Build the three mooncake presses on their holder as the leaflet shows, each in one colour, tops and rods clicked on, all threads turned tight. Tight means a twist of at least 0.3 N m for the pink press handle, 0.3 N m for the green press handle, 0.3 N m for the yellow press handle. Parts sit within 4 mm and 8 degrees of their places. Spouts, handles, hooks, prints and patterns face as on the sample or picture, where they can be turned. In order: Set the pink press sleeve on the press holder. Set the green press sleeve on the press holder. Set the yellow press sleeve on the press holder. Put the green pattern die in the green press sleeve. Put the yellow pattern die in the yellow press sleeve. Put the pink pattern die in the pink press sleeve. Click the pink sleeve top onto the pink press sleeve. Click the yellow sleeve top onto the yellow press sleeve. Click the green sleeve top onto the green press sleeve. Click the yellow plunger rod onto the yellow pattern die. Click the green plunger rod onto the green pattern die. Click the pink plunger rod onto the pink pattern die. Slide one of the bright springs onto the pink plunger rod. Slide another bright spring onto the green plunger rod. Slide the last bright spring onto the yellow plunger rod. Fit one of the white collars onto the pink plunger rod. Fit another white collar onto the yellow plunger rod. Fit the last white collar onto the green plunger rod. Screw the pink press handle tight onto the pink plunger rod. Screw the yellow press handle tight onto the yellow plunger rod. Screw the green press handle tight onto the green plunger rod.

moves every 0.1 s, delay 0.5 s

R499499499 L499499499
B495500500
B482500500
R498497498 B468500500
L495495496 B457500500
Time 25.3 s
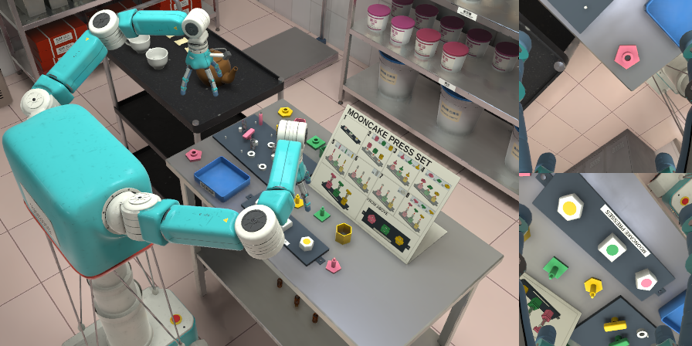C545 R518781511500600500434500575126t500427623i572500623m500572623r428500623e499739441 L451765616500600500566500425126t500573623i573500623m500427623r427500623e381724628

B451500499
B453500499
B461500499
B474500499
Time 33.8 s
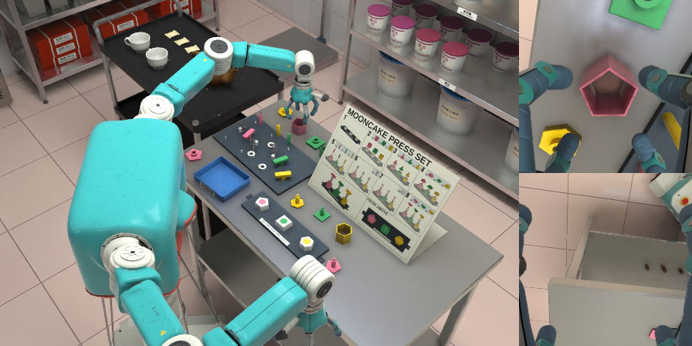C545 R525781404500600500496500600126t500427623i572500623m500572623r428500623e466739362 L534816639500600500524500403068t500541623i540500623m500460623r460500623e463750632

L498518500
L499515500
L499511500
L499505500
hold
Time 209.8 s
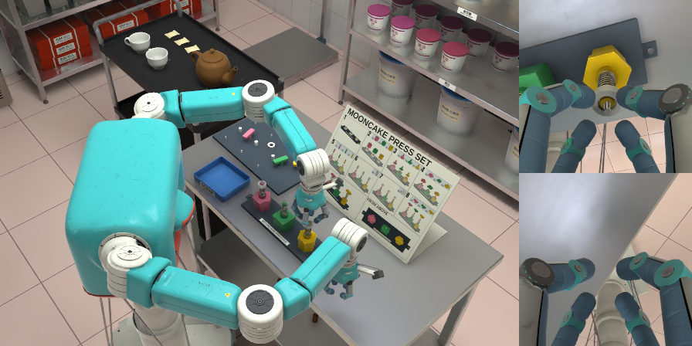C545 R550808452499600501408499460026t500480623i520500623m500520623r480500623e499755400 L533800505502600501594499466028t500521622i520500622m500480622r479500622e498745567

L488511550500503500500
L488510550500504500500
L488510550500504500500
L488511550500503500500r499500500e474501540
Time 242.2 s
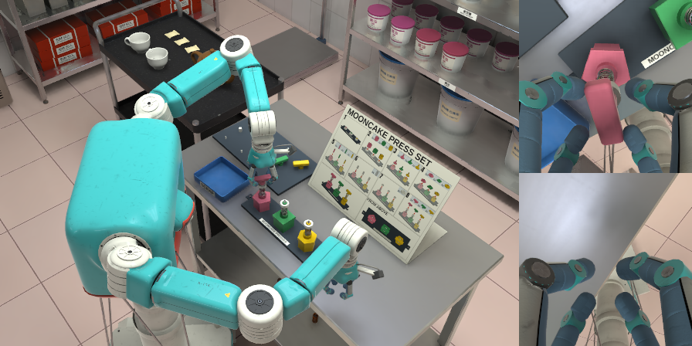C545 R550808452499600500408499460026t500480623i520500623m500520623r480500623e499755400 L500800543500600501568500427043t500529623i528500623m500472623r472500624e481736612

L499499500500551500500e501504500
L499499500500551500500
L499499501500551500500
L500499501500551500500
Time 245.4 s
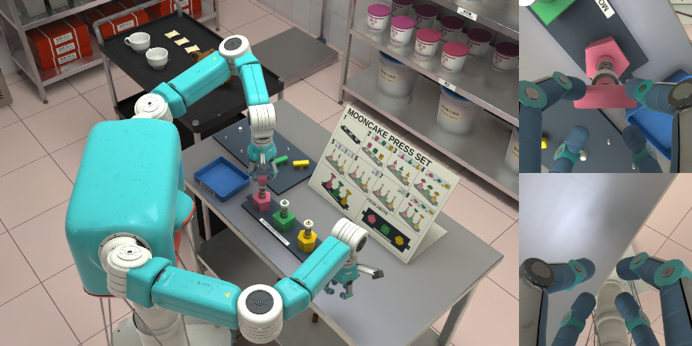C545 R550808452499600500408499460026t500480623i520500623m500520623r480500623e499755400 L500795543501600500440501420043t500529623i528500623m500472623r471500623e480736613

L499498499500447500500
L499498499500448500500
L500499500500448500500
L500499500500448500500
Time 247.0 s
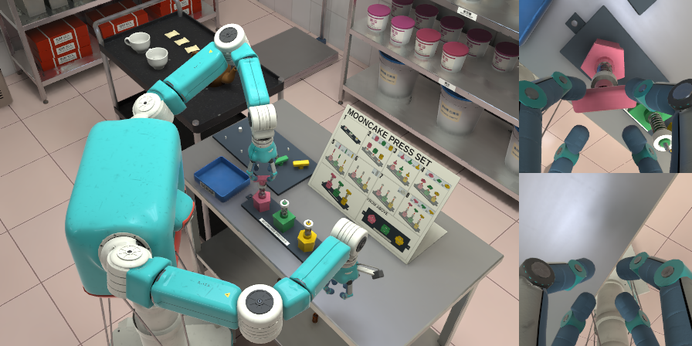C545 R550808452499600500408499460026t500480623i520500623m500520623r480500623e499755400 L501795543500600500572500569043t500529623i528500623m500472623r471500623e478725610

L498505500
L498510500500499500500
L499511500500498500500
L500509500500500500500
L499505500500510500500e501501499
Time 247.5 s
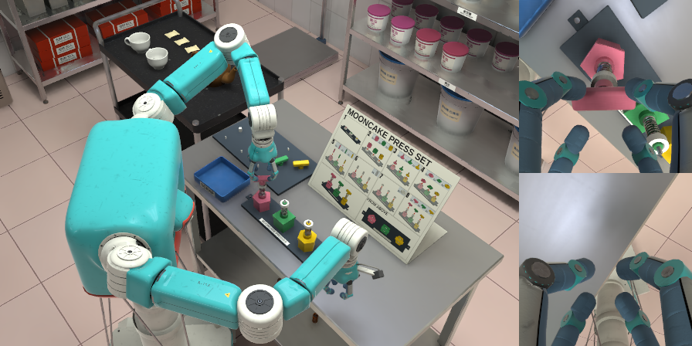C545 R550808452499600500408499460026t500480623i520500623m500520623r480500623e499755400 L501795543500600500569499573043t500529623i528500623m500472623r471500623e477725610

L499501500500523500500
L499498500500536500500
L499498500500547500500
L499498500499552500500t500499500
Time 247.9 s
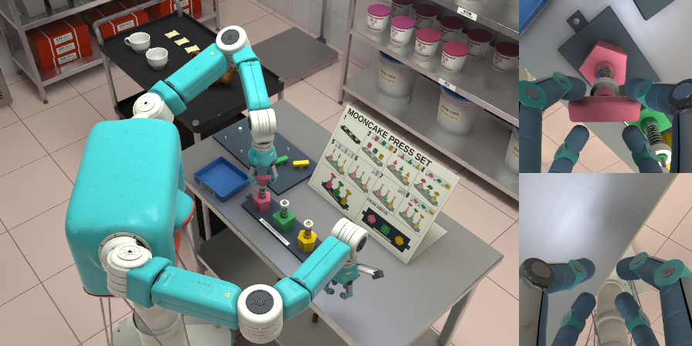C545 R550808452499600500408499460026t500480623i520500623m500520623r480500623e499755400 L500799543500600500568499574043t500529623i528500623m500472623r471500623e478727609

L498499500500553500500e501505502
L498499500500553500500
L498498500500554500500
L499498501500554500500
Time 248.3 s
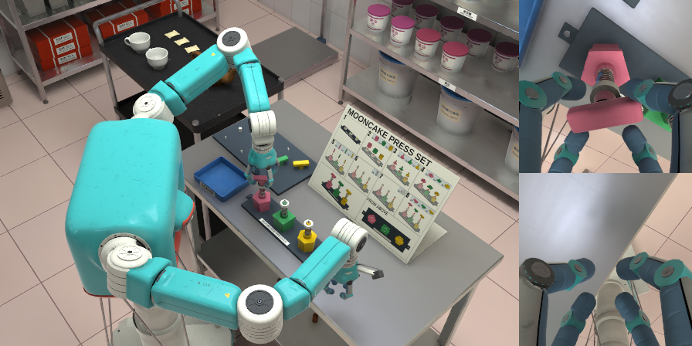C545 R550808452499600500408499460026t500480623i520500623m500520623r480500623e499755400 L500800543500600501592500540044t500529623i528500623m500472623r471500623e479728609

L499499501500554500500e501505501
L499499500500554501500m500501500
L499499500500554501500
L499499501500554500500
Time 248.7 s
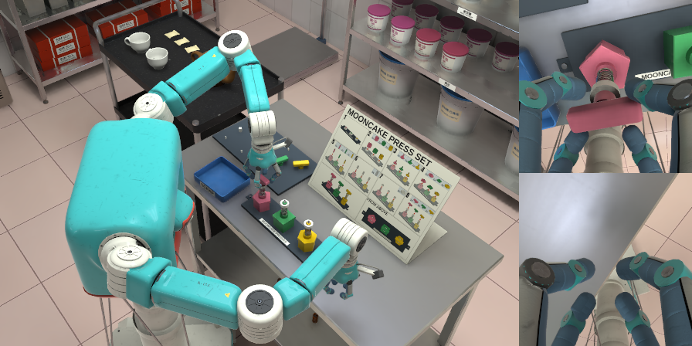C545 R550808452499600501408500460026t500480623i520500623m500520623r480500623e499755400 L500800543500600500592500462043t500528623i528500623m500471623r471500623e480731610

L499498501499554500500e499502502
L499498501500553500500
L499499500500550500500t500499500
L499499500500541500500m500502500
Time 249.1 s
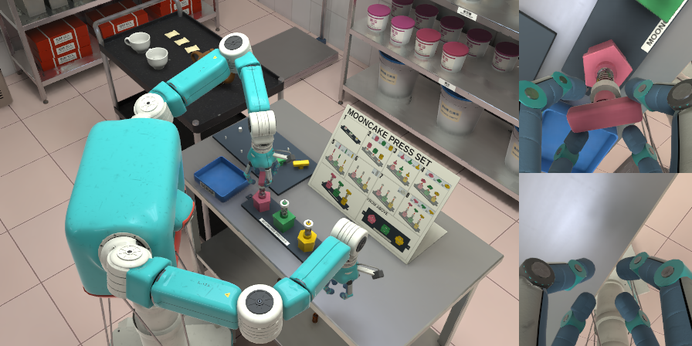C545 R550808452499600501408500460026t500480623i520500623m500520623r480500623e499755400 L500800543500600500545500411044t500528623i528500623m500471623r471500623e480734611

L500498500500529500500
L499495500500510500500
L499492500500493500500
L499487500500485500500t500498500
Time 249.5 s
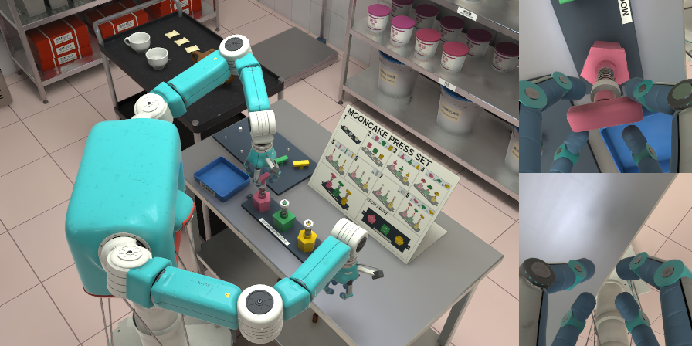C545 R550808452499600500408499460026t500480623i520500623m500520623r480500623e499755400 L500800543500600500457501410044t500528623i528500623m500471623r471500623e480736612

L498485500500483500500t500499500m500501500
L499489500500479500500t500501500m500499500
L499495500500474500500t500501500e498493499
L499499500500464500500e498492498
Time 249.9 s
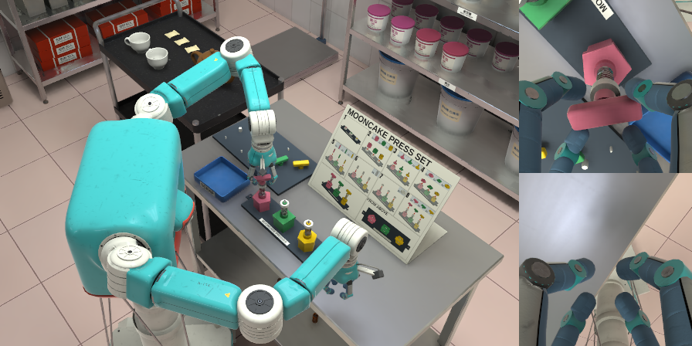C545 R550808452499600500408499460026t500480623i520500623m500520623r480500623e499755400 L500799543500600500432500427043t500528623i528500623m500472623r471500623e481737612

L499499499500454499500
L498499499500449499500
L498499499500448500500
L499499500500448500500
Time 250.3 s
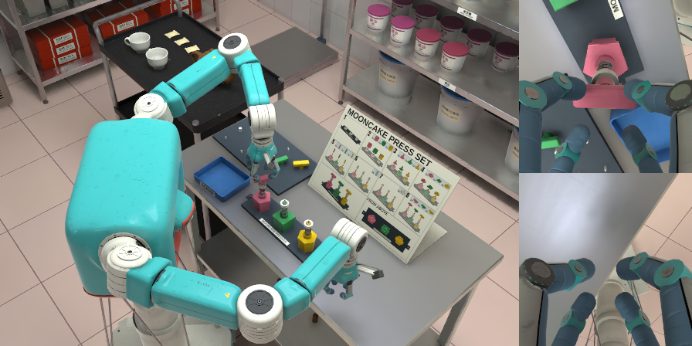C545 R550808452499600500408499460026t500480623i520500623m500520623r480500623e499755400 L500795543500600500456500410041t500528623i528500623m500473623r471500623e480734612

L500499500501450500500e499492497
L499498499500459500500
L499499499500471500500
L499505500500485500500
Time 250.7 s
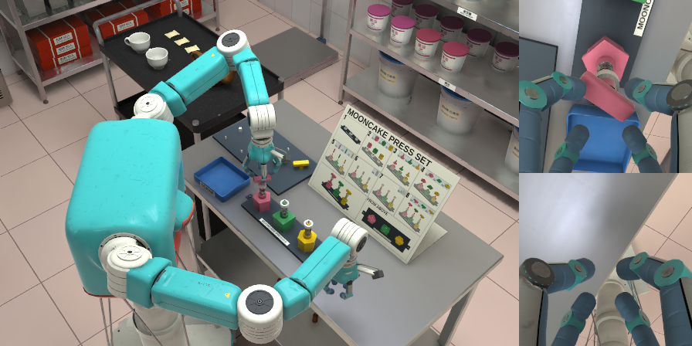C545 R550808452499600500408499460026t500480623i520500623m500520623r480500623e499755400 L500795543500600500524500403043t500528623i528500623m500472623r471500623e479731612

L499510500500495500500
L499511500
L499509500
hold
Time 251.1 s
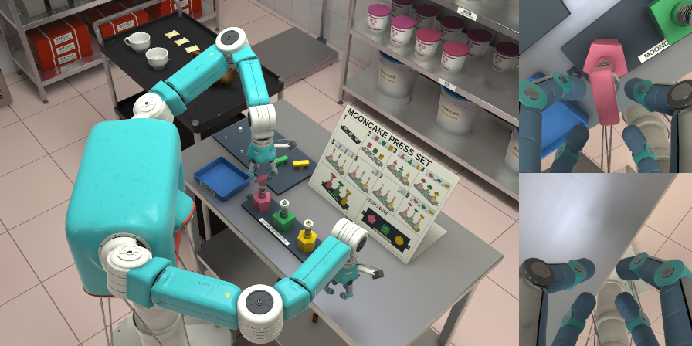C545 R550808452499600500408500460026t500480623i520500623m500520623r480500623e499755400 L500795543500600500579500439043t500528623i528500623m500472623r471500623e478729611

L499500500
hold
hold
Lt500495500i492500500m500505500r508500500
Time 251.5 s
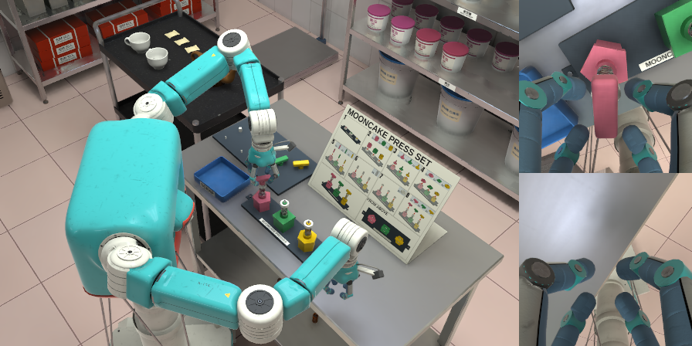C545 R550808452499600500408499460026t500480623i520500623m500520623r480500623e499755400 L500799543500600500584500446043t500528623i528500623m500472623r471500623e479730611

Li490500500r510500500
Lt500495500i495500500m500505500r505500500
Lt500495500i495500500m500506500r506500500
Lt500495500i500500499m500506500r501500500
Lt500497498i493500497m500506497r507500497
Lt500489494i480500490m500517491r520500490
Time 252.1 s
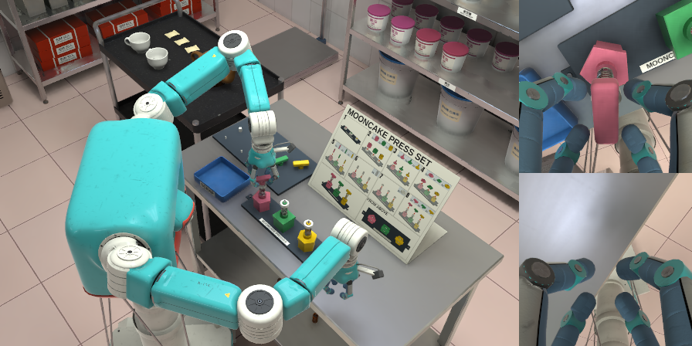C545 R550808452499600500408499460026t500480623i520500623m500520623r480500623e499755400 L500800543500600500584500446039t500526623i526500623m500474623r474500623e480731611

Lt500481488i470500482m500527482r530500481
L499499500500504499500t500480489i470500481m500528482r531500480
L499500500500511499500t500479487i468500478m500530480r533500477
L500501500500516500500t500478487i467500477m500531479r534500476
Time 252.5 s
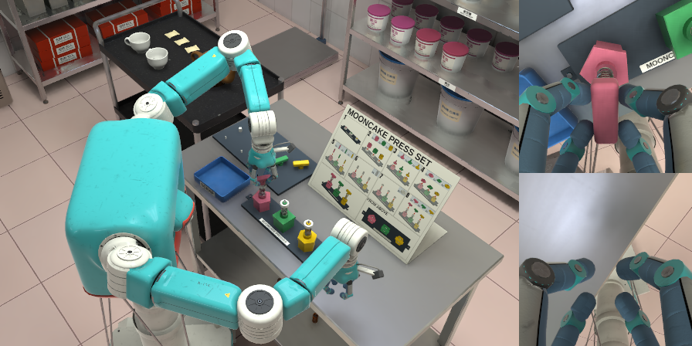C545 R550808452499600500408499460026t500480623i520500623m500520623r480500623e499755400 L500800543500600500584500446028t500521623i522500623m500479624r478500624e479731611

L500500500500516500500
L499499500500511500500
L499499500500505500500t500479487m500530479
hold
hold
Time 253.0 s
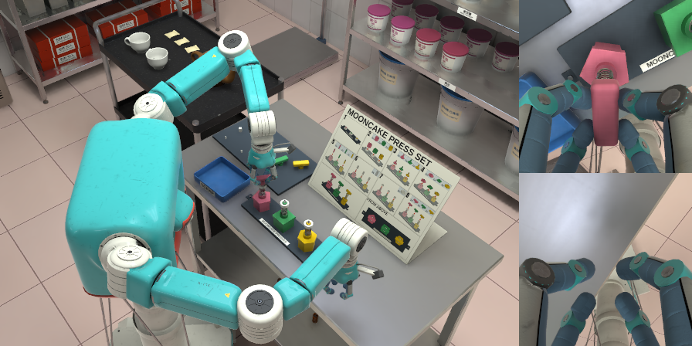C545 R550808452499600500408499460026t500480623i520500623m500520623r480500623e499755400 L500800543501600500580500440022t500518621i518500622m500482621r481500622e480731611

L499499500500515500500e500499499
L499499500500529500500i468500478m500529480r533500477
L499499500500534500500
L499499501500532500500
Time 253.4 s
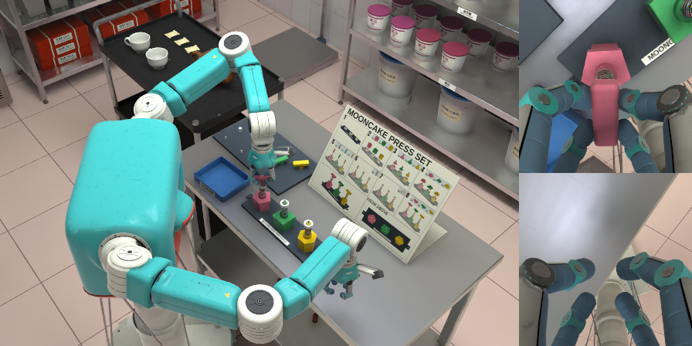C545 R550808452499600500408499460026t500480623i520500623m500520623r480500623e499755400 L500801543500600500569500427022t500518621i518500622m500482621r482500622e480732611

L499499500500520500500
L499499500
hold
hold
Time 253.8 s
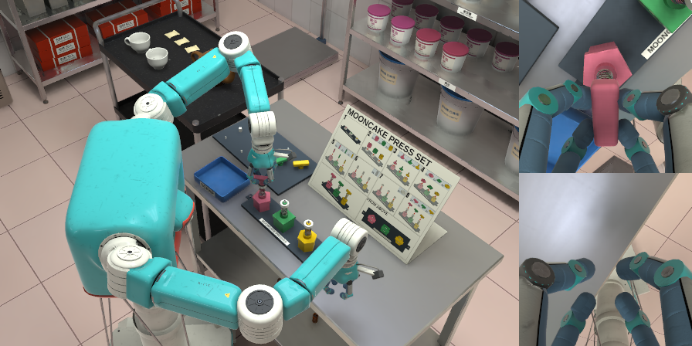C545 R550808452499600500408499460026t500480623i520500623m500520623r480500623e499755400 L500801543500600500552500414022t500518621i518500622m500482621r482500622e480732611

L499499500500515500500
L499499500500527500500e500501501
L499499500500520500500
hold
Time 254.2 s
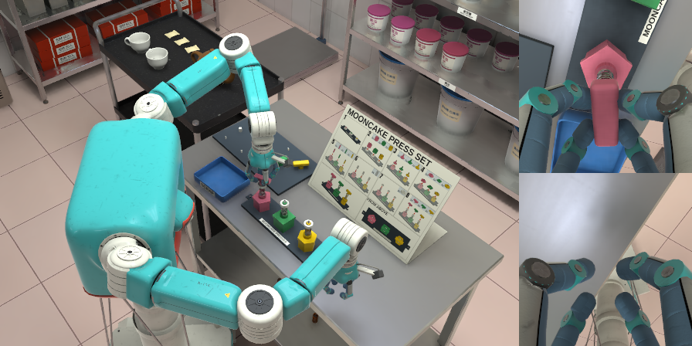C545 R550808452499600500408499460026t500480623i520500623m500520623r480500623e499755400 L500801543500600500524500403022t500518621i518500622m500482621r481500622e480734611

hold
L499499500500505499500
L499499500500508499500
L499499500500506500500
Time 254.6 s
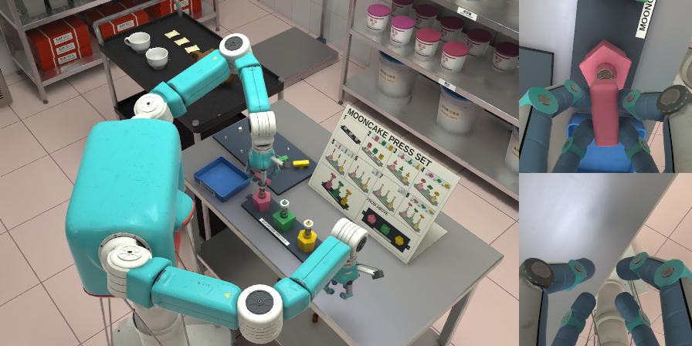C545 R550808452499600500408499460026t500480623i520500623m500520623r480500623e499755400 L500801543500600500504500400022t500518621i518500622m500483621r481500622e480734611

hold
L499499500500502500500
hold
L499499500500502500500
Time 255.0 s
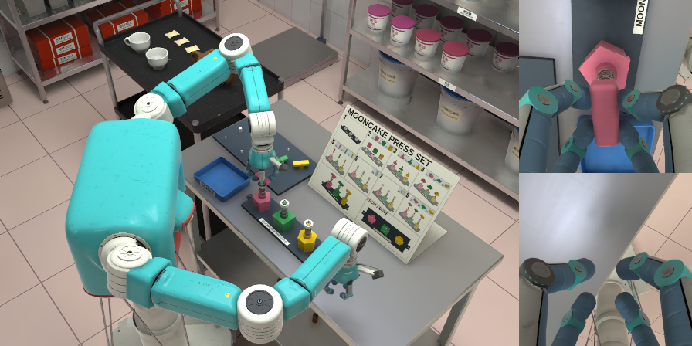C545 R550808452499600500408499460026t500480623i520500623m500520623r480500623e499755400 L500801543501600500497500400022t500518621i518500622m500483621r481500622e480734611

L499499500500505500500
L499499500500508500500
L499499500500507500500t500480488i467501477m500529481
hold
hold
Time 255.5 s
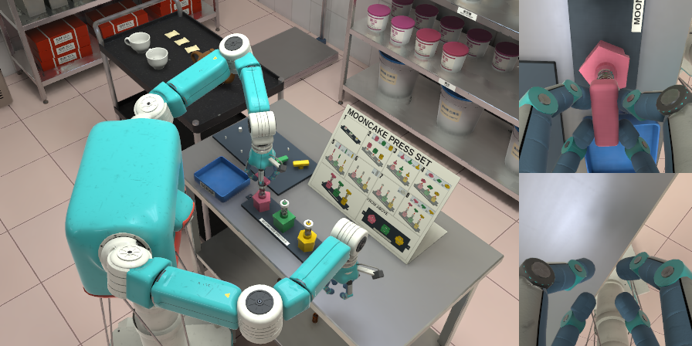C545 R550808452499600500408499460026t500480623i520500623m500520623r480500623e499755400 L500801543500600500492500400022t500518621i518500622m500483621r481500622e480734611

Lt500485492i474501484m500522487r527501484
L499498500t500495498i490500496m500508497r510500496
Lt500501500i501500500m500499500r499500500
L499497500t500502500i502500500m500498500r498500500
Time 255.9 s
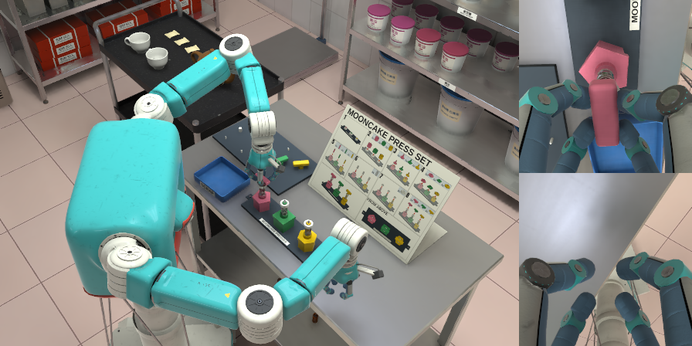C545 R550808452499600500408499460026t500480623i520500623m500520623r480500623e499755400 L500801543500600500487500401021t500517621i519500622m500483621r481500622e480735612

Lt500503500i502500500m500497500r498500500
L499496500t500503500i503500500m500497500r497500500
L499489500t500510501i509500500m500490501r491500500
L499481500500499500500i511500500m500490501r490500499
L500478502500493500500i510500500r491500499
L502481506500487500500t500504501i504500501r496500500
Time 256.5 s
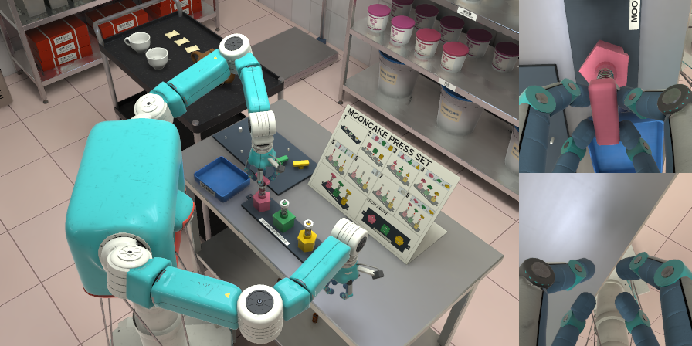C545 R550808452499600500408499460026t500480623i520500623m500520623r480500623e499755400 L500800543500600500486500401026t500520622i521500622m500481622r478500623e480734612

L506493513500484500500m500497500r500500501
L511504520500483500500i498500500
L513510523500483500500
L513511523500483499500r501500500e491503512
